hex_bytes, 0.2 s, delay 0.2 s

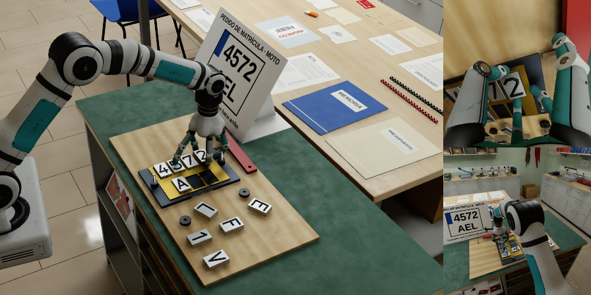R -37 1098 1366, -7 100 -4, 73 2 -69, 54, tips 0 -35 147, 90 -29 145, 19 26 145, -22 31 147, -92 -29 144. Base. Camera 1990, 1 62 79, 100 -1 0

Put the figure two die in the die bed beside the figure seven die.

7F67F97FA800800800A408008008008008008008138108027F281B8008167FF7FF800800800
